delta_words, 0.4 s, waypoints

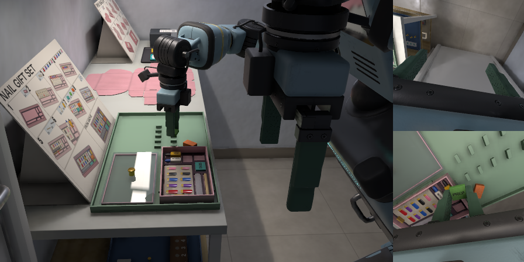R -56 457 887, -1 100 1, 25 0 97, 27. L 91 203 326, 0 100 0, 5 0 -100, 110. Base. Camera 536, 1 46 89, 100 -2 0

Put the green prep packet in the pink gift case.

R right 67 down 28 near 37 ccw 18 tipright 1 close 5 L away 1 tipaway 0 B500500500
